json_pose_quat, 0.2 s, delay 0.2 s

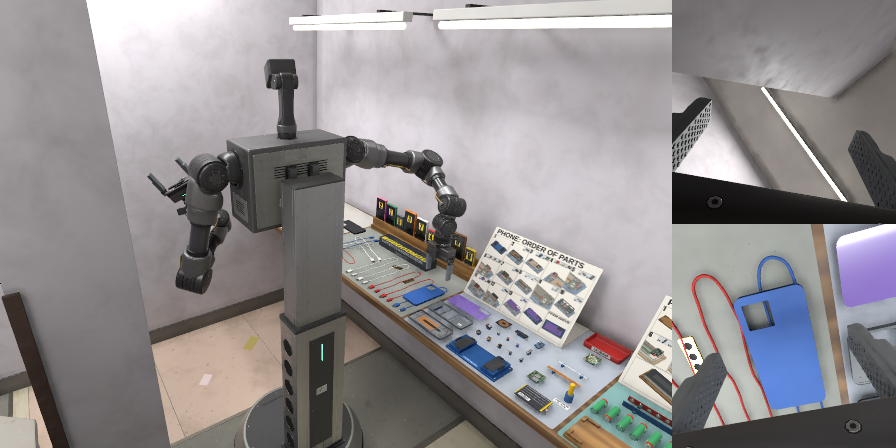R -197 -541 942, 0 0 -100, -100 3 0, 97. L 312 336 1370, 6 55 83, -52 -69 50, 110. Base. Camera -1183 658 1790, 75 -53 -40, -57 -82 2
{"right": {"position": [-0.197, -0.541, 0.942], "rotation": [0.001, -0.698, 0.716, -0.002], "gripper": 0.097}, "left": {"position": [0.312, 0.336, 1.370], "rotation": [0.268, -0.052, 0.286, 0.919], "gripper": 0.110}, "base": [0.000, 0.000, 0.000]}

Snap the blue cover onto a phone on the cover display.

{"right": {"position": [-0.191, -0.546, 0.940], "rotation": [0.000, -0.699, 0.716, 0.001]}, "left": {"position": [0.319, 0.328, 1.371], "rotation": [0.268, -0.049, 0.285, 0.919]}, "base": [0.000, 0.000, 0.003]}
